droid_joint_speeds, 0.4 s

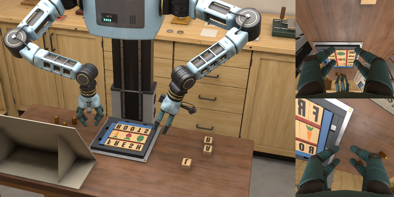R joints 55 35 -95 112 -122 81 -27, 307 -85 81, -9 -4 -100, 32 -95 0, 25, tips 19 -21 131, 19 21 131, -19 20 131, -19 -21 131. L joints 77 72 -111 120 -98 50 41, 350 215 129, -2 -32 -95, 100 -9 1, 45, tips 19 31 131, 19 -31 131, -19 -31 131, -19 31 131. Torso joints 910. Base. Camera 1584 391 991, -84 -16 -51, -19 98 0

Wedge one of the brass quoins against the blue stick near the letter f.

[0.27, 0.47, -0.32, 0.14, 0.03, 0.12, -1.61, 0.77, 0.000, 0.000, 0.000, 0.000, 0.000, 0.000, 0.000, 0.000, 0.000, 0.000, 0.000, 0.000, 0.00, 0.00, 0.00, 0.00, 0.00, 0.00, 0.00, 0.59, 0.000, 0.000, 0.000, 0.000, 0.000, 0.000, 0.000, 0.000, 0.000, 0.000, 0.000, 0.000, 0.000, 0.000, 0.000, 0.000]
